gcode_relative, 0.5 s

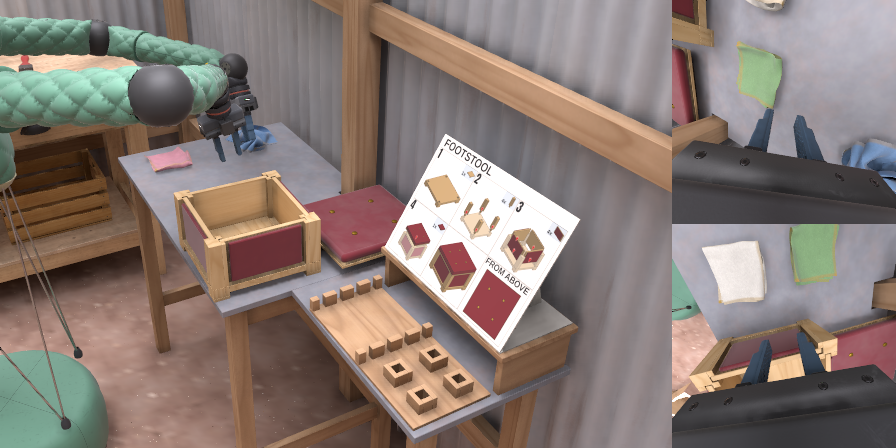R 678 -263 211, 17 0 -98, 98 -1 17, 36. L 840 -11 118, 0 -46 -89, 1 89 -46, 30. Base. Camera 43 -1941 1103, 42 74 -53, 87 -49 1

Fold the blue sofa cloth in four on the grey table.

T1 G91 G1 X0.0 Y0.3 Z0.1
T2 G91 G1 X26.4 Y92.3 Z12.6 A13.4 B-0.2 C-0.5 S29.9
